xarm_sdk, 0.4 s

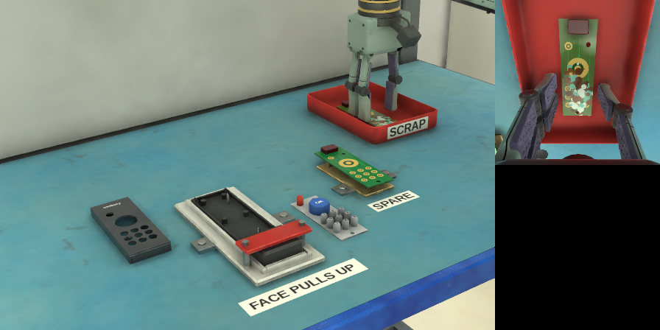R 835 -141 912, 0 0 -100, -10 -99 0, 50. Camera 65 623 1319, 75 -50 -43, -57 -82 -5
arm.set_servo_cartesian([834.5, -141.2, 912.4, -180.0, -0.2, -6.0])
arm.set_gripper_position(357)

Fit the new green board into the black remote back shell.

arm.set_servo_cartesian([815.9, -119.8, 943.2, -180.0, -0.1, -6.0])
arm.set_gripper_position(385)
